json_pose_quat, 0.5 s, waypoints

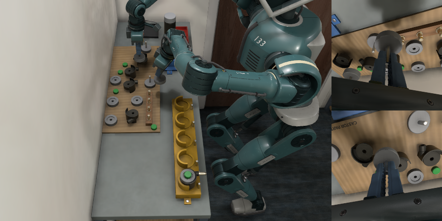R 546 -194 130, 0 0 -100, 0 100 0, 6. L 458 -48 136, 28 -18 -94, 52 85 0, 6. Base. Camera 454 949 1049, -2 -66 -75, -100 2 0
{"right": {"position": [0.546, -0.194, 0.130], "rotation": [0.001, 0.001, 1.000, -0.001], "gripper": 0.006}, "left": {"position": [0.458, -0.048, 0.136], "rotation": [0.162, 0.267, 0.949, -0.048], "gripper": 0.006}, "base": [0.000, 0.000, 0.000]}

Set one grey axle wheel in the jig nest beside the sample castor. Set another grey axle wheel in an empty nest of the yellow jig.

{"right": {"position": [0.457, -0.033, 0.134], "rotation": [-0.001, 0.001, 1.000, 0.001], "gripper": 0.000}, "left": {"position": [0.412, 0.130, 0.143], "rotation": [0.164, 0.135, 0.977, -0.023], "gripper": 0.000}}
